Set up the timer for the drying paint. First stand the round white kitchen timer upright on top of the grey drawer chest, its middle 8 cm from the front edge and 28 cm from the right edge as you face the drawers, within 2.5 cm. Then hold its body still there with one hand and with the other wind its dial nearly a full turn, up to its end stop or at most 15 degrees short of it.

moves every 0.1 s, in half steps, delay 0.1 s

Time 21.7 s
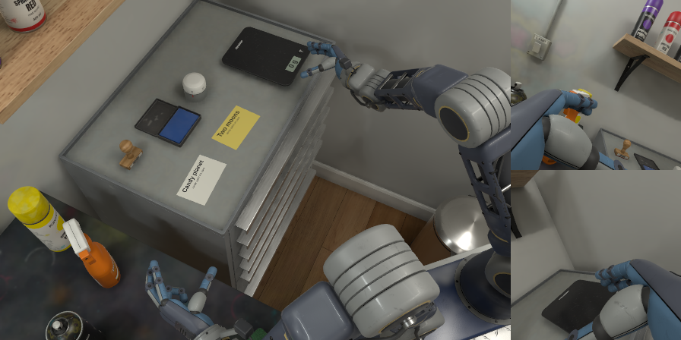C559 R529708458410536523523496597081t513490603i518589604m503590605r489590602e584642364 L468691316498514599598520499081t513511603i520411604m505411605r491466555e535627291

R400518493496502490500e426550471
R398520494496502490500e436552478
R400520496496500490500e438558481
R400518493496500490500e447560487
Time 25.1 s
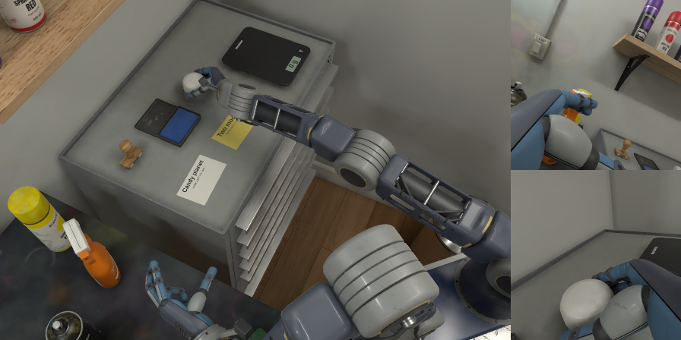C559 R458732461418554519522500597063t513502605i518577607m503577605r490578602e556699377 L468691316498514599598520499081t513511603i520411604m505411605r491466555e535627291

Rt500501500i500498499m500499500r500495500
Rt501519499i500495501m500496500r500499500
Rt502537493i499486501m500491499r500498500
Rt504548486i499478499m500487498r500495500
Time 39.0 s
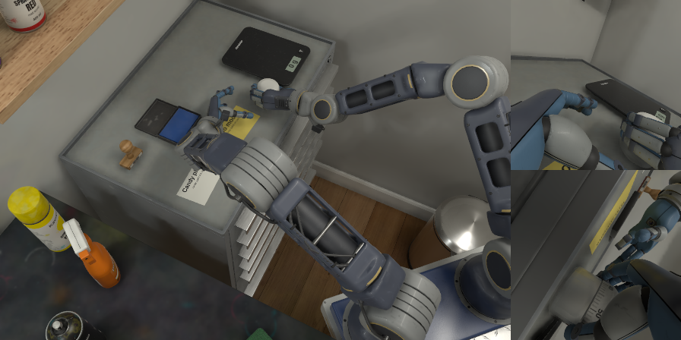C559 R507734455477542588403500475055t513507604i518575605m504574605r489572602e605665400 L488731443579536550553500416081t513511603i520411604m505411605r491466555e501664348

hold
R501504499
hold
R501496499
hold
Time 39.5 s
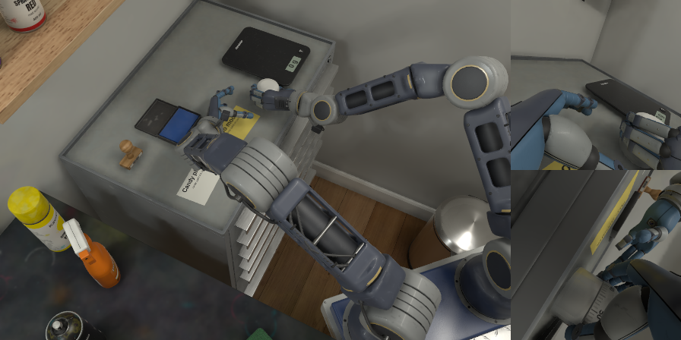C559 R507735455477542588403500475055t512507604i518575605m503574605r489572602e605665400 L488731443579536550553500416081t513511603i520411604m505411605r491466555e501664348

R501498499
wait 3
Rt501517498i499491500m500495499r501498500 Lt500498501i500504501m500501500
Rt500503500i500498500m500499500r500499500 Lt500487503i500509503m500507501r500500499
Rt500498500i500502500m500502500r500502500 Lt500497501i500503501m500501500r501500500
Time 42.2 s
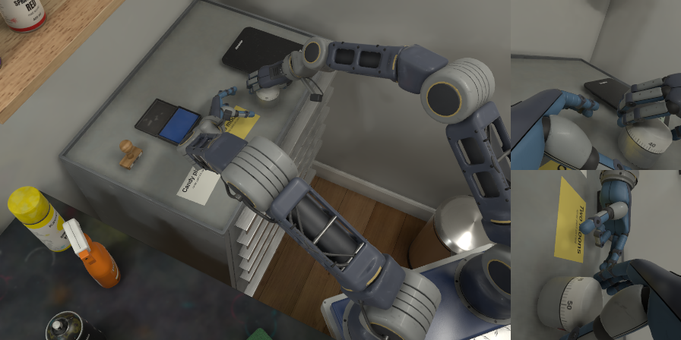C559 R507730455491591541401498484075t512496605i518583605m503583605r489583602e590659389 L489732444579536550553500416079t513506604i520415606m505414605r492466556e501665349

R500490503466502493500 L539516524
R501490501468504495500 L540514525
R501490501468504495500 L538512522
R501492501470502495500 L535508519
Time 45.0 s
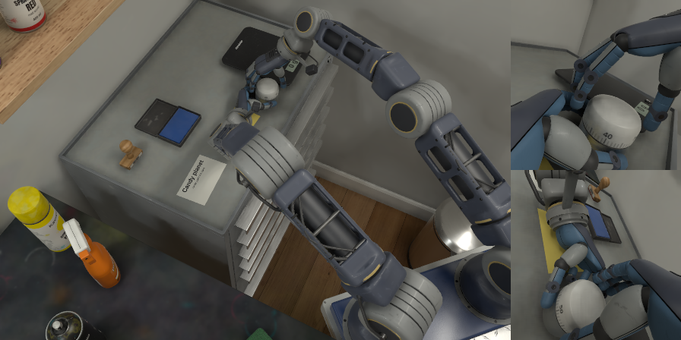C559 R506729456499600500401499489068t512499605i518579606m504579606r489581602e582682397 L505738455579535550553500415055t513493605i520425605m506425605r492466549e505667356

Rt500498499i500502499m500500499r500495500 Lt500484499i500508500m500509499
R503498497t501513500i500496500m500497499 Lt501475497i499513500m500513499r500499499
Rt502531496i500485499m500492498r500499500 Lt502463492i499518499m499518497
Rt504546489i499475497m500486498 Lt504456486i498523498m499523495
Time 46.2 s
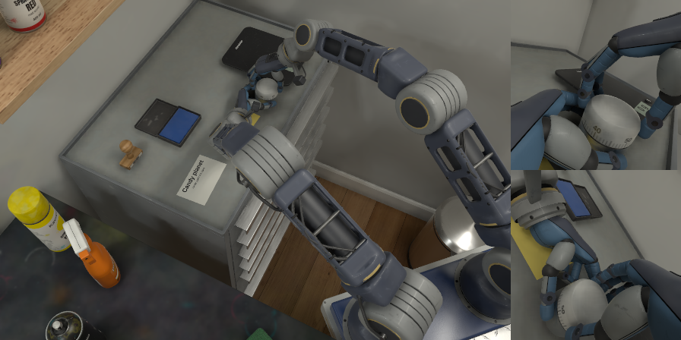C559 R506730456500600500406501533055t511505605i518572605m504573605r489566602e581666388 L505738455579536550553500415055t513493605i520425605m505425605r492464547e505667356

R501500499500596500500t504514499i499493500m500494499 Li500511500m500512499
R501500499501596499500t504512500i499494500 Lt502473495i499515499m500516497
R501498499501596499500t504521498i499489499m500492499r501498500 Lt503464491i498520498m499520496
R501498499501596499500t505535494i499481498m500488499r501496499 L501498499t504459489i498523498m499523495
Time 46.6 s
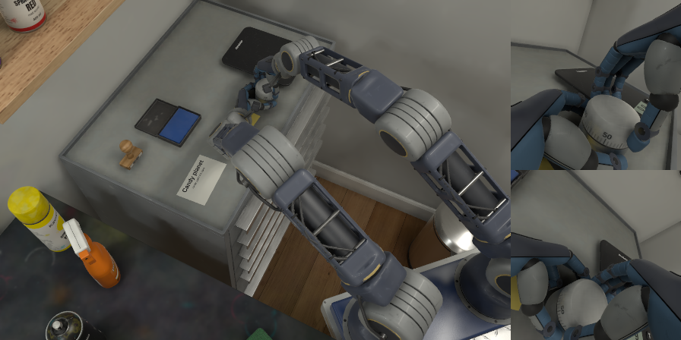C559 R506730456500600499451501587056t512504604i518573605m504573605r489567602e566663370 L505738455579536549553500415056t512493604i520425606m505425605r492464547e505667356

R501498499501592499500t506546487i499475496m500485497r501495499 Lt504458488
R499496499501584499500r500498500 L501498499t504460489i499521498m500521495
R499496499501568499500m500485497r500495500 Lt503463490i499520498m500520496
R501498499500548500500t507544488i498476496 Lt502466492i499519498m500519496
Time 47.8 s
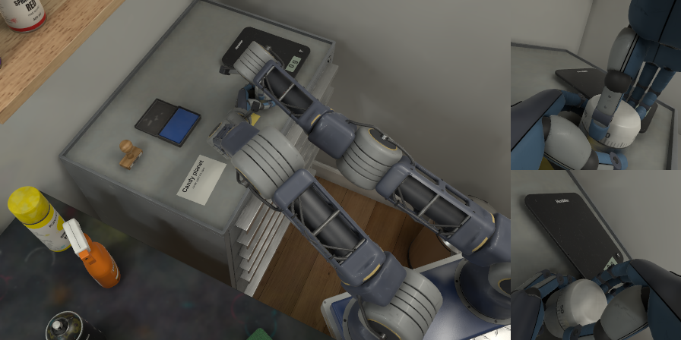C559 R506730456500600500539500592056t512504604i517573605m503573606r490565602e555688372 L505738455579536550553500415055t513493604i520425606m505425605r492464547e505667356

Rt500496500i500505500m500505500r500505500
Rt501489499i500511500m500512499r501517500 Lt502467493i499517499m499518497
Rt501492499i500507500m500508499 Lt502468494m499517497
Rt501497500i500502500m500503500r500510499 Lt502470494i499515499m499516497
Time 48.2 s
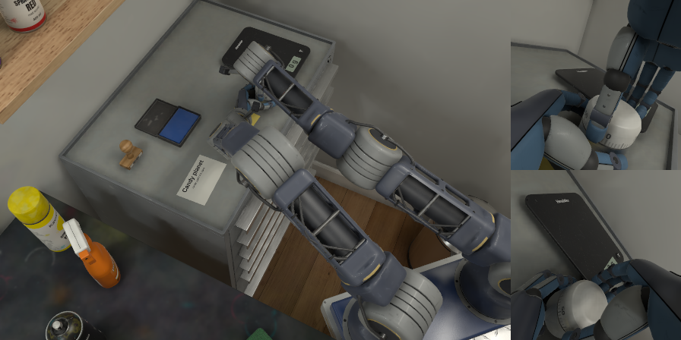C559 R506730456500600500539500592068t511498604i518579606m503578606r489572603e555688372 L505738455579536550553500415055t513493604i520426605m505426605r492464547e505667356

Rt501502500 L501498499t502471495i499514499m500515498
R501490499500488500500 Lt502473496m500514498
R501482499500472500500 Li499513500
R503484497500448500500 Lt502474496m499513498
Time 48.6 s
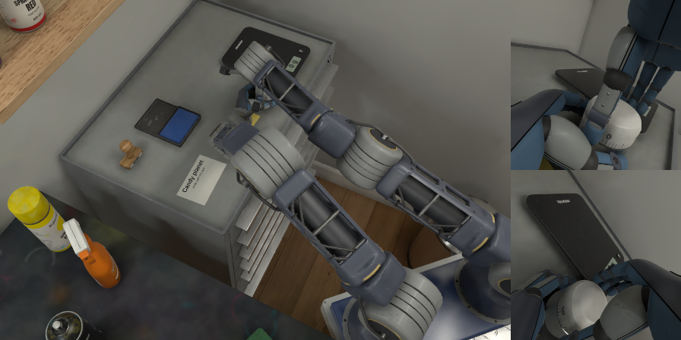C559 R506729456500600500535500594073t513496604i518582606m503582606r489582602e554687371 L505738455579536550553500415055t513494604i520426605m506426605r492464547e505667356

R503494497500426500500e510424455
R503498497501414501500 Lt502470494i499515499m499515497
R503500500500410500500 Lt502467493i499517499m500517497
R503498500500406500500 Lt503465492i499518499m500518497
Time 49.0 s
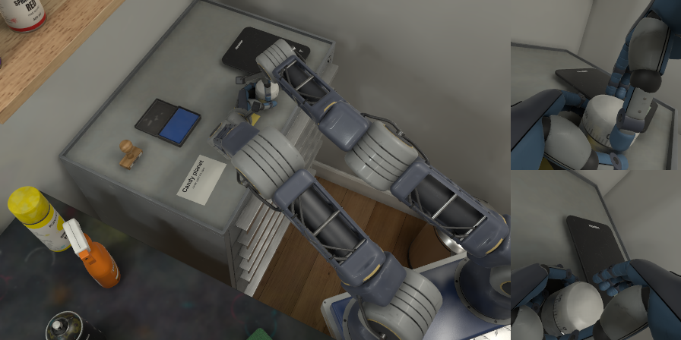C559 R506728456500600499485501599073t513496604i518581606m503582606r489582602e557671363 L505738455579536550553500415055t513494604i520426606m505426605r492464547e505667356

R501498499500404500500
R501494499501406501500
R501494499501406501500 Lt502466493i498517499m499517497
R503494500500408500500 Lt502467493
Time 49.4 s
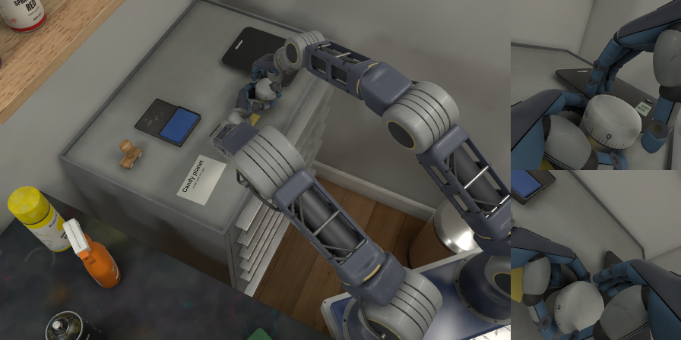C559 R506728456500600500424500565073t513496604i518581606m503582606r489582602e574661378 L505738455579536550553500416055t513493604i520426606m506426605r492464547e505667356

R503496500499412501500 Lt502469494i499516499m499516497
R503502500499424501500 Lt502470494i499515499m500515497
R504512502500444500500 L501498499t502471495m500515498
R504514499500464500500 Li499514499
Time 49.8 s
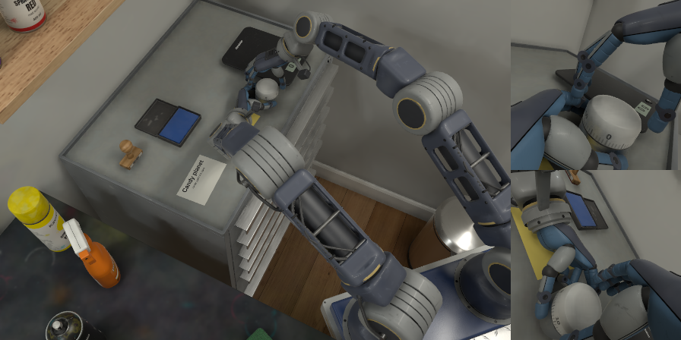C559 R505728456500600500400500505073t513496604i518581606m503582606r489582602e582674394 L505738455579536550553500416055t513494604i520426606m505426605r492464547e505667356

R503510497500482500500 Lm499514498
Rm501501500 Lt502472495
R504506496m502501500
hold
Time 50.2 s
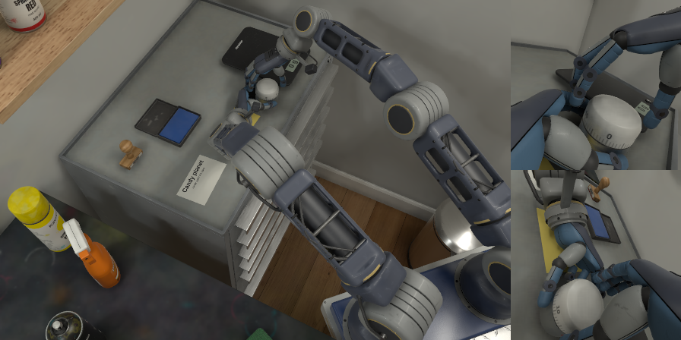C559 R506729456499600501401499488072t513496604i518581606m502581605r489582602e581683397 L505738455579535550554500416055t513494604i520426605m505426605r492464547e505667356

Rm502501500 L503496500
Rt500512501i500491500m501490501r500489500
Rt500514501i500489500m501487501r500487500
R502504496i500489499m500489500
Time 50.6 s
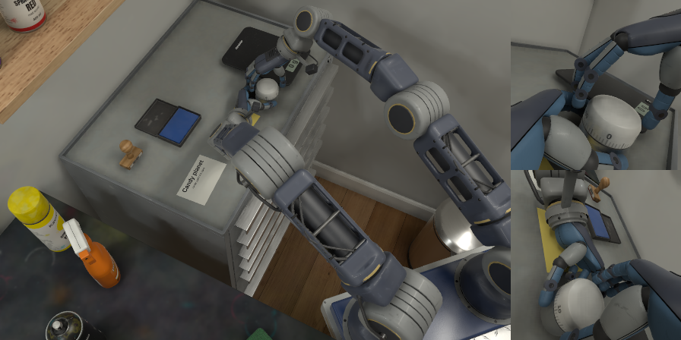C559 R506729456499600501401499488063t513502605i518577606m503577605r489577602e581683397 L505738455579535550554500416055t513494604i520426605m505426605r492464547e505667356

Ri500499500m500501499r500499500
Rt501526497i500490500m500498499 L500498497
Rt503542490i499480499m500492499
R500498497500506500500t504544488i499475498m500488499
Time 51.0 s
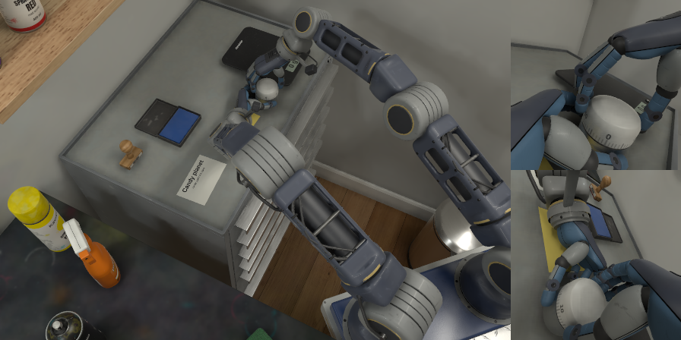C559 R506730456500600500401500488056t513506605i518575605m503574605r489572602e581683397 L505738455579536550554500416055t513494604i520426605m505426605r492464547e505667356

R500498497500520500500t504544485i499471495m501484497r501498500
R500500497500540500500i500470495m501483497r501496500
R500500497500564500500t505541487i499472495m500484497 Lt502471495m500515498
R500500497500582500500t506537490i499477497m500486498e481422436
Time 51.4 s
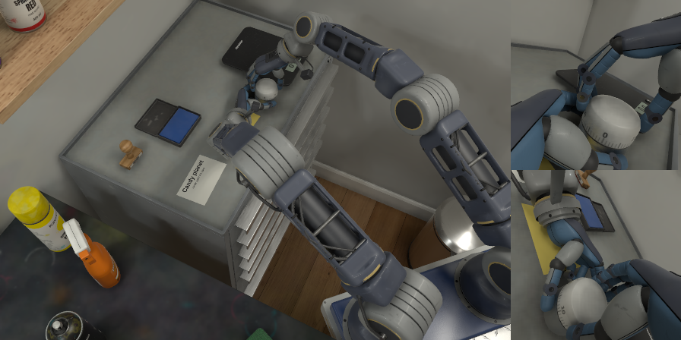C559 R506730456500600500401500510054t510507604i519574606m504574605r490570602e582675394 L505738455579536550553500415055t513493604i520425605m505425605r492464547e505667356

R501500499500590500500t506531494i498482498m499490498
R501500499500594500500t507524497i498487499m500493499 Li499516499m500516497
R501502499500596500500t507517499i498490500m500495500
R503500500501596499500t507513499i499493500m500496500
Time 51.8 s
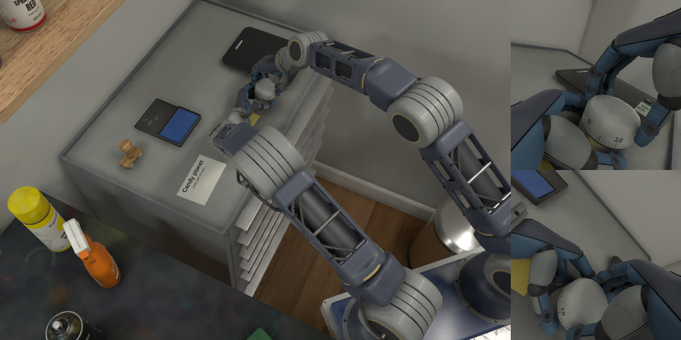C559 R506730456500600499429501570055t510506604i518574605m504573605r490569602e575661379 L505738455579536550553500415055t512493604i520425605m505425605r492464547e505667356

R501500499501596499500t506512500i499494500
R499498499501596499500t505520499i499489500m500494500
R499496499501592499500t505533494i499482499m500491499
R499498499503586500500t506547485i499474496m500487497 L504498499
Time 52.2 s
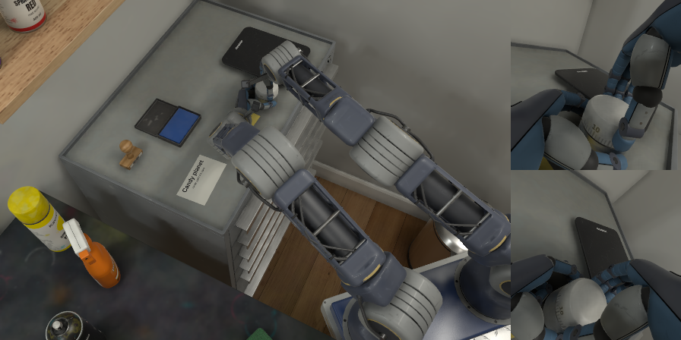C559 R506730456500600499492501600056t512505605i518573605m503572605r490569602e558670364 L505738455579536550553500415055t513493604i520425605m505425605r492464547e505667356

R499498499503568500500t507547485i499474496
R501498499501548499500m500486497r500499500
R501498499500528500500t510543487
Rt510538490i499478497m500488498 Lt501470494
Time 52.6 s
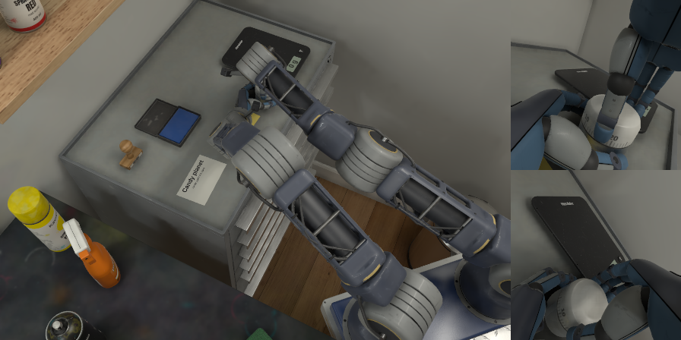C559 R506730456500600500536500593054t510507605i518573605m503573605r490568602e554686369 L505738455579536550553500415055t513493604i520425605m505425605r492464547e505667356

Rt510531494i499483499m500491499 L502498496
Rt509523497i499487499m500493499
Rt508516499i499491500m501495500 Li499517499m500517497
Rt507515499i499492500m501496500
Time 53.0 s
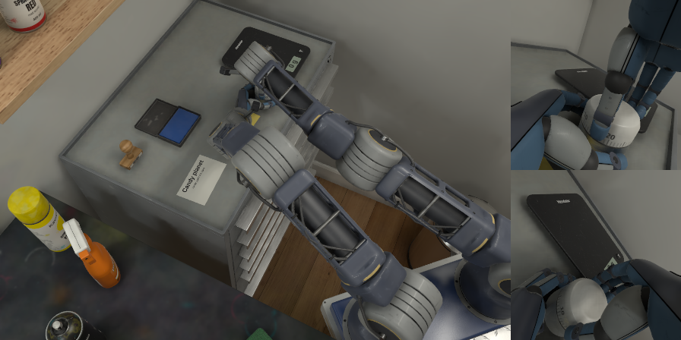C559 R506730456500600500538500593055t512506605i517574605m503573605r490568602e554688371 L505738455579536549553500415055t513493604i520425605m505425605r492464547e505667356

Ri499491500
R501498499500500500500t506526496i499486499m500493499
Rt507531495i499483499m500491499
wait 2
Rt505523497i500487499m501494499
Rt502508500i500496500m500498500
Rt500499500i500501500m500501500r500501500
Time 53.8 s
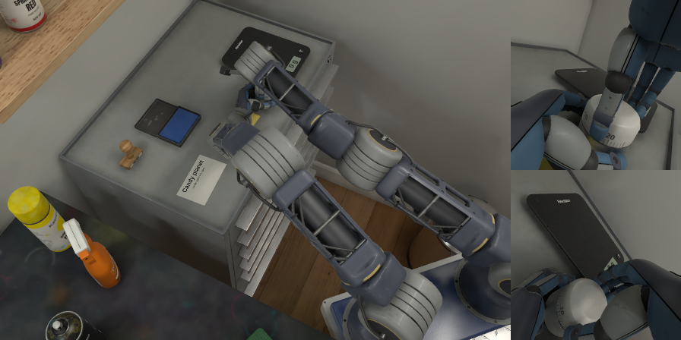C559 R506730456500600500537500593055t512505605i517574605m503573605r490568602e554688371 L505738455579536549553500415055t513493604i520425605m505425605r492464547e505667356

Rt500497500i500503500m500503500r500504500
Rt501496500i500505500m500505500r500506500 L501498499
Rt501492500i500509500m500509500r500513500
Rt501494500i500505500m501507500 Lt502471495i499516499m500516497
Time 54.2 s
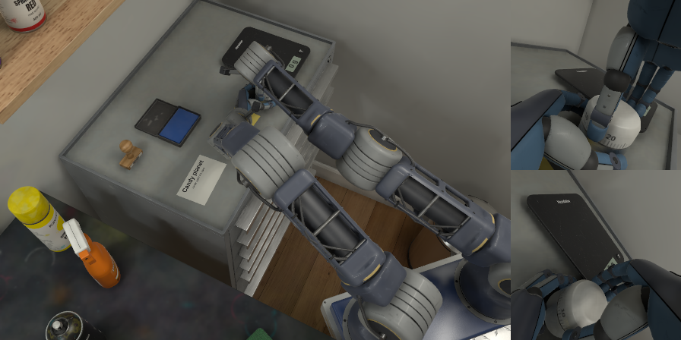C559 R506730456500600500537500593064t512501604i517578605m502577605r490573602e554688372 L505738455579536550553500415055t512493604i520425605m505425605r492464547e505667356

Rm501504500 L501498499
R503496497500498500500t501500500i501499500
R501490499500486500500t500501500 Lt502472495i499515499
R501482499501468501500
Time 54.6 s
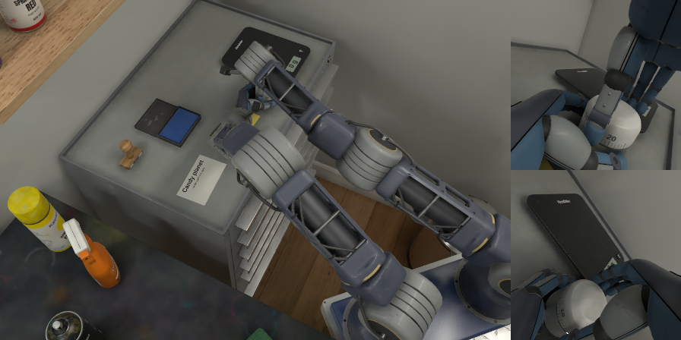C559 R506729456500600500536500593073t513496604i517582605m503582605r490582602e554688371 L505738455579536550553500415055t513493604i520425605m506425605r492464547e505667356

R501486499501444501500 Lm499515498
R503494497500424500500 Lt502473496i499514500
R503500497500414500500
R501500499500408500500
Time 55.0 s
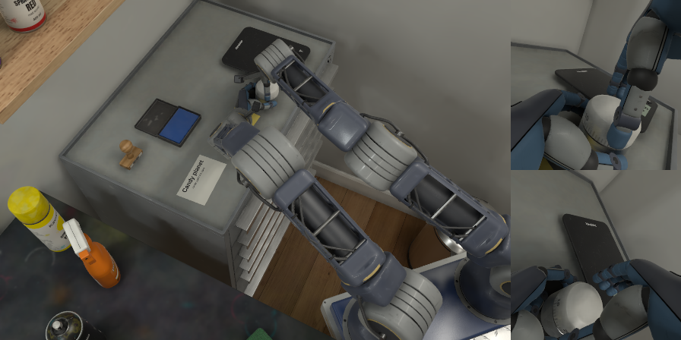C559 R506728456500600499489501599072t513497605i518582605m503582605r490582602e556673363 L505738455579536550553500415055t513494604i520426605m505425605r492464547e505667356

R501498499500404500500 Lt502470494i499515499m500515497
R501496499500404500500 Lt503466493i499516499m500516497
R501494499501406501500 Lt503465492i499517499m500517497
R503494500501406501500
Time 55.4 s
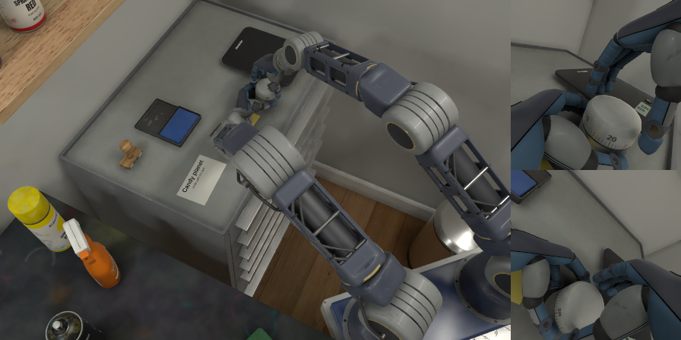C559 R506728455501600499427501568072t513497604i518582605m503582605r490582602e572661375 L505738455579536550553500416055t513494604i520426606m505426605r492464547e505667356

R504494502501410501500
R503498503499416501500 L501498499
R503504500499428501500 Lt502467493
R504512499500446500500 Lt502468494i499516499m499516497
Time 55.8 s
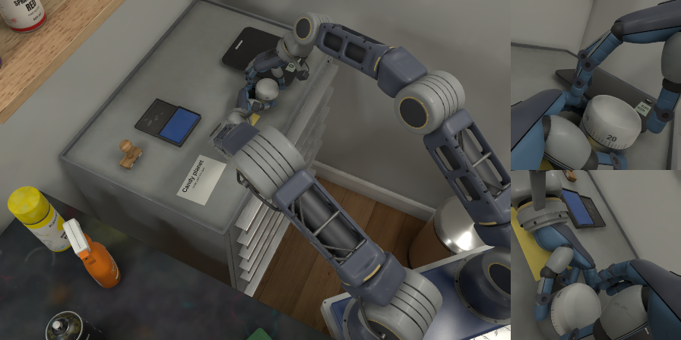C559 R505728456500600500400500509072t513497604i518582605m503582605r490582602e582670392 L505738455579536550553500416055t513494604i520426606m505426605r492464547e505667356

R504512499500466500500 Lt502470494i499515499m499515497
R504510499
R503508497499496499500m501500500 Lt502471495i499514499m500514498
Lt502472495
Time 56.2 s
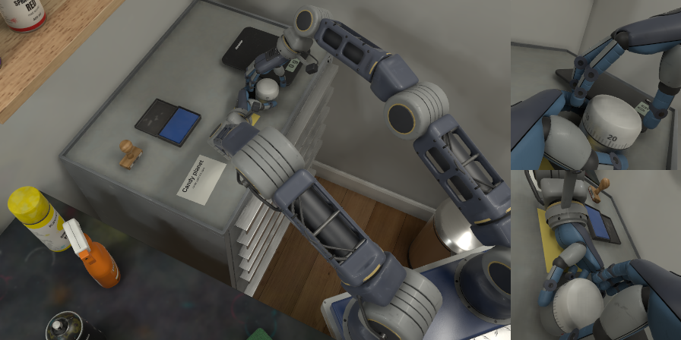C559 R506729456499600500401499487072t513497604i518582605m503582605r490582602e581684398 L505738455579535550554500416055t513494604i520426606m505426605r492464547e505667356

hold
hold
Rt500511500i500490500m501489501r500489500
Rt500512500i500488500m501487501r500488500
Rt500511500i500489500r500489500
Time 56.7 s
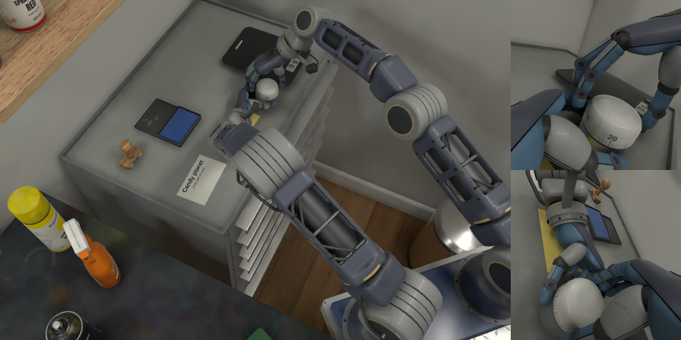C559 R506729456499600500401499487062t513502605i518576606m503577605r490576602e581685398 L505738455579535550554500416055t513494604i520426605m506426605r492464547e505667356

Rt500508500i500497500m500500499r500498500
Rt502527497i499488500m500497499 L501498499
Rt504543490i499478498m500491498
R500498497500508500500t504544488i499476497m500489498
R499498496500522500500t505545486i499471495m500484497r500497500
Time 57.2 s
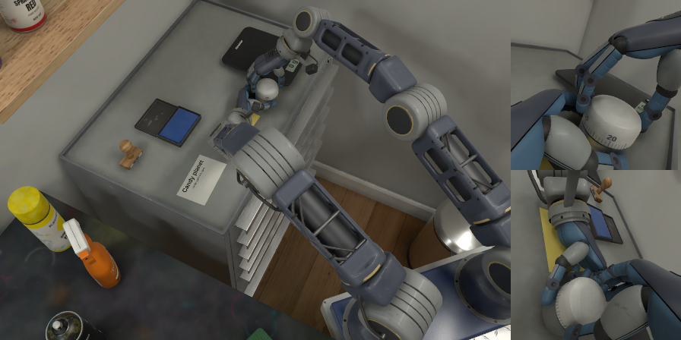C559 R506730456500600500401500487055t512507605i518575605m503573605r490571602e581685398 L505738455579536550554500416055t513494604i520426605m505426605r492464547e505667356

R499498496500542500500r500496500
R500498497500564500500t507542487i499472495m500485497e499412452
R500500497500580500500t507537491i499477497m501487498
R500500497501592499500t507530494i499482498m501490499 Lt502471494i499515499m499515497
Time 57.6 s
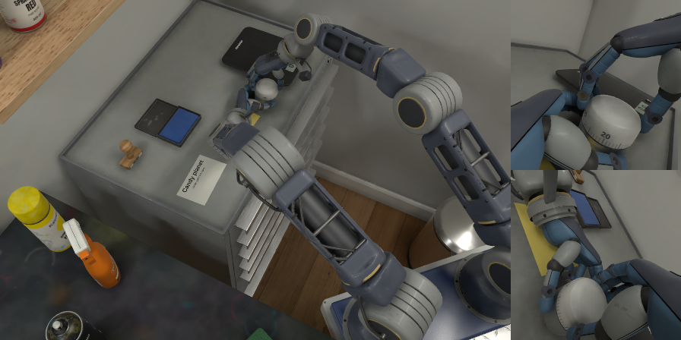C559 R506730456500600500401500517054t510507605i518574605m503573605r490568602e582670392 L505738455579536550553500415055t513494604i520426605m505425605r492464547e505667356

R501500499501596499500t507523497i498486499m500493499
R501500499500596500500t507517499i498490500m500495500
R501500499501596501500t507513500i498492500m500496500
R500500500503598500500t506515499i498491500
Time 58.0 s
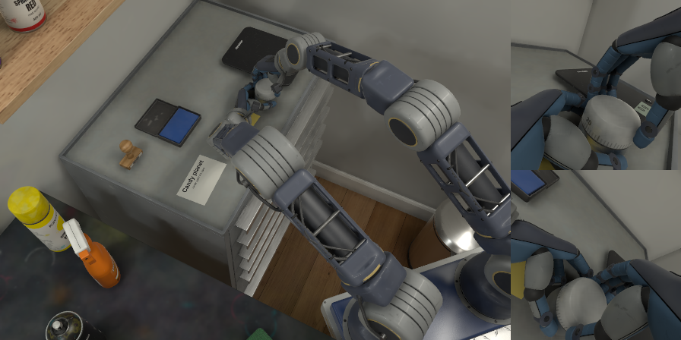C559 R506730456500600499435501576055t511506605i518574605m503573605r490567602e571661375 L505738455579536550553500415055t512493604i520426605m505425605r492464547e505667356

R499498499501596499500t506526496i499485499m500493499
R499498499503590500500t507541489i499477497m500489498 Lt503472495
R499498499503584500500t507547485i499473495m500487497
R500498500501572501500t508547485i499472495m501486497r500499500 L504498499t502474496
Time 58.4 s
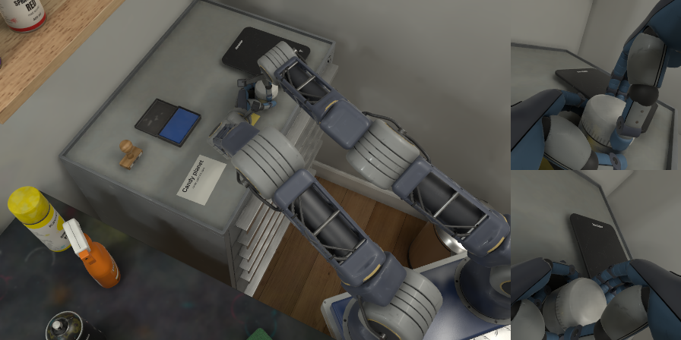C559 R506730456500600499499501600055t511505604i518573605m503572605r490567602e555674363 L505738455579536550553500415055t513493604i520425605m505425605r492464547e505667356

R500498500501554501500t508544487i499473496m501486498
R503498500501534499500t509538490i499477497m501488498 Lm500515498
Rt509531494i498482498m501490499 Li500515500
R503498500t509522497i498486499m501493499
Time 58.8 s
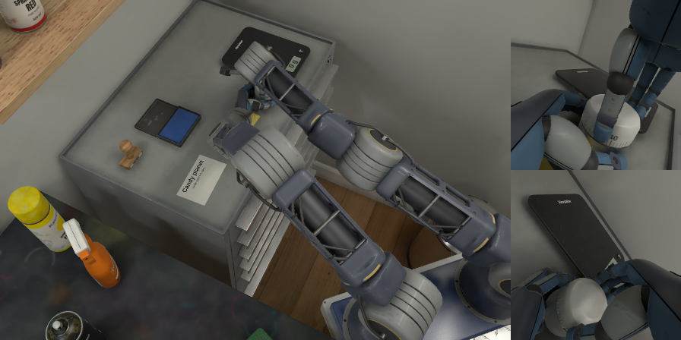C559 R506730456500600500538500592054t510507604i518573605m503572605r490567602e555688372 L505738455579536550553500415055t513493604i520425605m505425605r492464547e505667356

Rt509517499i498490500m500495500 L503498497t502473496
Rt508513500i499492500m500496500 Lt502471495i499517499m500517497
Rt507513500 Li499518499m500518497
R501498499500500500500t506521498i499488499m501494499 Lt502468493i499519498m499519496
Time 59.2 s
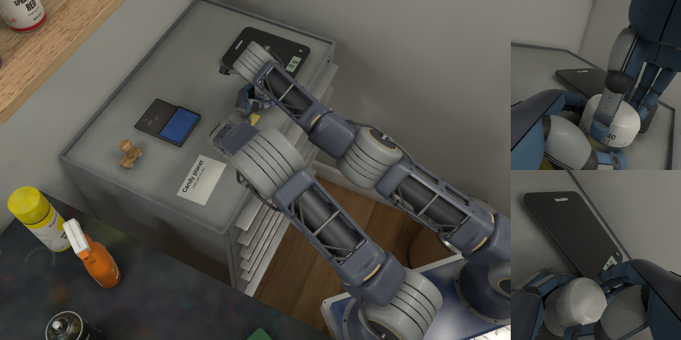C559 R506730456501600500540500592056t512505605i517574605m502572605r490567602e555689373 L505738455579536550553500415055t513492604i520424606m505424605r492464547e505667356

Rt506530495i499483499m501492499
hold
Li498519499
hold
Rt504516499i500490500m501495500 Lt501482498i499510500m500511499
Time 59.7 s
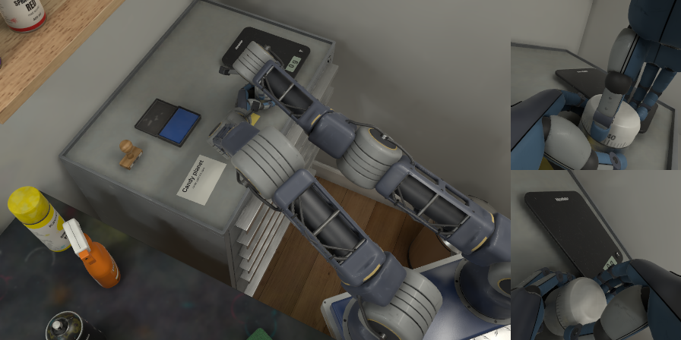C559 R506730456501600499539500592055t512506605i517574605m502572605r490567602e555689373 L505738455579536550553500415055t513492604i520425605m505425605r492464547e505667356

Rt500501500i500499500m500499500 Lt500498500i501501500m500501500
Rt500498500i500502500m500502500r500502500 Lt500502500i501498500m500498500
Rt500496500i500504500m500504500r500505500 Lt500504500i501496500m500496500
Rt501492500i500509500m500510500r500514500 Lt500512499i500492500m500492500r500501502
Rt501489500i500509500m501511500r500514500 Lt500514499i500489499m500488500r500501504
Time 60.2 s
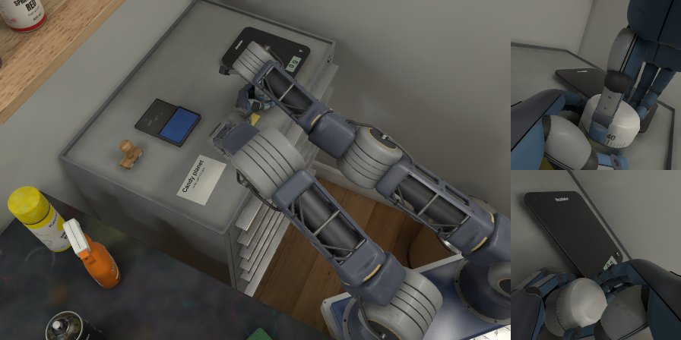C559 R506730456501600500539500592060t512503604i517576605m502574606r490569602e555689373 L505738455579536550553500415061t513495604i520422605m505422605r492464547e505667356

Rt501493500i500505500r500512500 L501498499t500509500i499495500m500494500r500501504
Rt500498500m501503499 Li500501500m500500499r500501505
R503494497 Lt500499501i500503501m500503500r500501504
R501490499501500501500 Lt500498501r500501504
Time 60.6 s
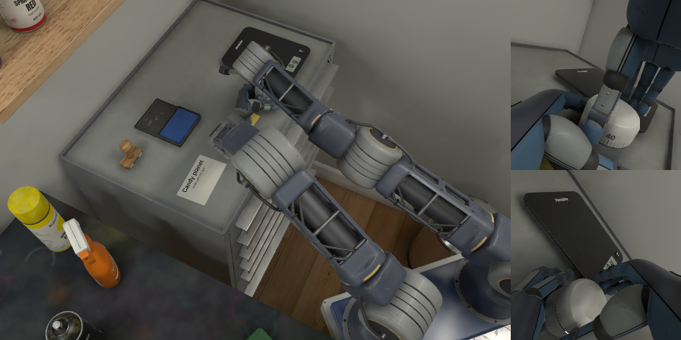C559 R506730456501600500540500592078t513495605i517584605m503585606r490584602e555689373 L505738455579536550553500415081t512508604i520414605m505414605r492466552e505667356

R501480499 Lt501497501r500500502
R503468497500498503500
R510458496500494506500 L500498497t500499500
R516454493501488510500 L493496493
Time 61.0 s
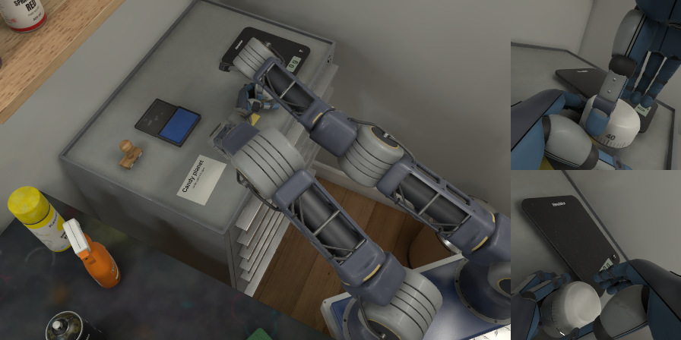C559 R506726456500600500539500592077t512495605i517584605m503585605r490584602e556687373 L505738455579536550553500415077t513505605i520415606m505415605r492466555e505667356

R522454491502482514500 L482494487t500501500
R529458490504476519500 L470492479
R531460490504472521500 L461486471
R534460490502472520500 L456478465
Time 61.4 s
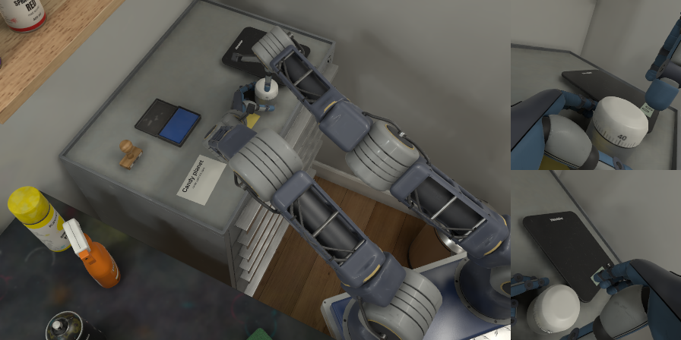C559 R510716455489599501526502596077t512495605i517584605m503585605r490584602e557669361 L501737452579536550553500415078t513506605i520415606m505415605r492466555e503667354

R534462490504472519500 L455468460
R531462490504472521500 L455456455
R531462490502474520500 L458448452
R530464491502476517500 L463446455
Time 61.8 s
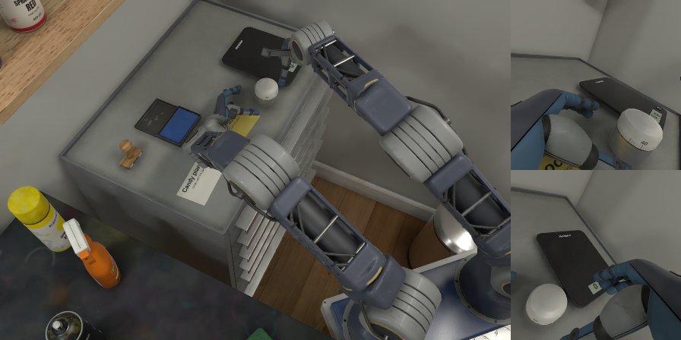C559 R516708452474596499504502600077t512495605i517584605m503585605r490584602e568651356 L491731444579536550554500416078t513506605i520415606m505415606r492466555e502663348

R523472492502480514500 L473454462
R516480493501486510500 L481466474
R510488496500492506500 L491480484
hold
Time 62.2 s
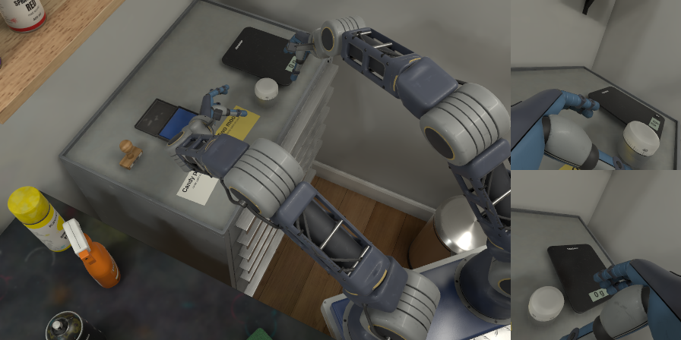C559 R521702451464593496489500599077t512495605i517584605m503585605r490584602e581641357 L484721436579536550554500416078t513506605i520415606m505415606r492466555e503657342

hold
hold
hold
hold
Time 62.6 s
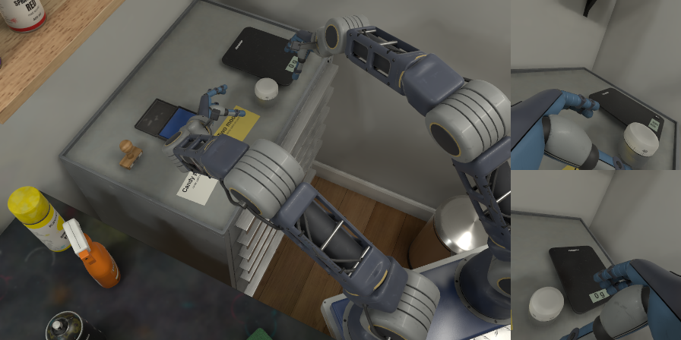C559 R521702451463593495488500599077t512495605i517584605m503585605r490584602e582641358 L483720435579536550554500416078t513506605i520415606m505415606r492466555e503657342

hold
hold
hold
hold
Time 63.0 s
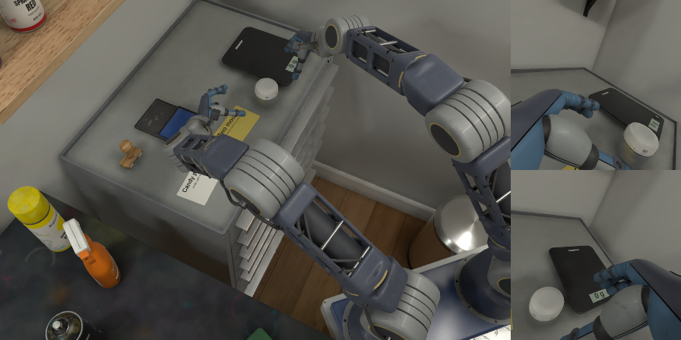C559 R521702451463593495488500599077t512495605i517584605m503585605r490584602e582641358 L483720435579536550554500416078t513506605i520415606m505415606r492466555e503657342

L501496499
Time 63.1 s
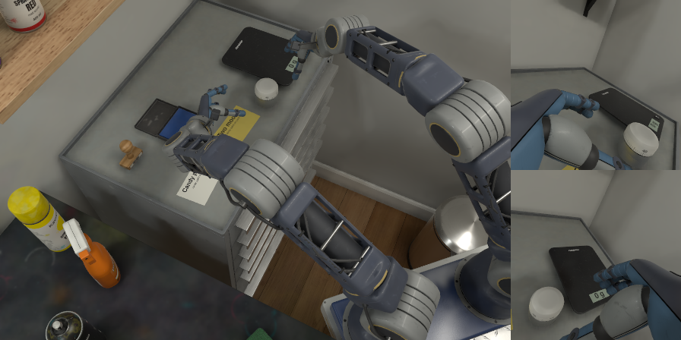C559 R521702451463593495488500599077t512495605i517584605m503585605r490584602e582641358 L483720435579536550554500416078t513506605i520415606m505415606r492466555e503657342

hold
hold
L501498499
hold
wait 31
done
